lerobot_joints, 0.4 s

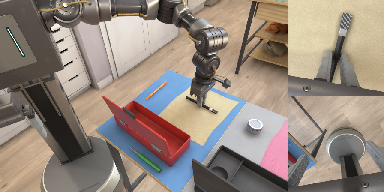R joints 139 -12 -130 99 -33 40 -155, 456 37 1077, 0 0 -100, 0 -100 0, 110. L joints 31 80 -43 85 -78 -7 -68, 360 645 817, 0 0 -100, 38 -93 0, 16. Torso joints 730. Base. Camera 846 236 1444, -70 23 -67, 41 91 -11
{"right_j1.pos": 138.5, "right_j2.pos": -11.8, "right_j3.pos": -129.6, "right_j4.pos": 99.1, "right_j5.pos": -32.5, "right_j6.pos": 39.7, "right_j7.pos": -155.4, "right_grip.pos": 100, "left_j1.pos": 31.3, "left_j2.pos": 80.3, "left_j3.pos": -43.0, "left_j4.pos": 84.9, "left_j5.pos": -78.1, "left_j6.pos": -7.1, "left_j7.pos": -67.9, "left_grip.pos": 15, "t1.pos": 730.0, "forward.pos": 0.0, "left.pos": 0.0, "turn_left.pos": 0.0}

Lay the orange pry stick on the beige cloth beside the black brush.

{"right_j1.pos": 138.5, "right_j2.pos": -11.8, "right_j3.pos": -129.5, "right_j4.pos": 99.1, "right_j5.pos": -32.5, "right_j6.pos": 39.7, "right_j7.pos": -155.4, "right_grip.pos": 100, "left_j1.pos": 25.5, "left_j2.pos": 89.5, "left_j3.pos": -43.1, "left_j4.pos": 100.4, "left_j5.pos": -72.8, "left_j6.pos": -3.5, "left_j7.pos": -39.5, "left_grip.pos": 34, "t1.pos": 730.0, "forward.pos": -0.1, "left.pos": 0.0, "turn_left.pos": 0.0}
